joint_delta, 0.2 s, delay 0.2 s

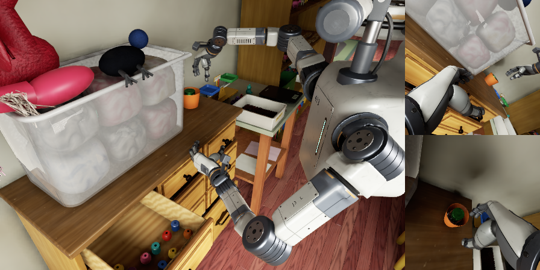R joints -21 102 17 81 71 -63 54, 435 -568 312, 1 -1 -100, 62 -79 2, 63, tips 15 9 125, 24 85 126, 6 89 126, -10 40 66, -21 39 59. L joints 42 16 -91 83 78 21 57, 379 -201 184, -18 -98 -2, -98 18 -1, 80, tips 15 0 124, 21 -94 125, 4 -94 126, -12 -95 122, -27 -94 107. Torso joints 586. Camera 345 601 771, 6 -83 -56, -100 -7 0

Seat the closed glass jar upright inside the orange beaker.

R604405511568411389485521t500488500i500511500m500509500r500500500l501500500 L499500501501501499498499t500500500i500500500m500500500r500500500l500498499
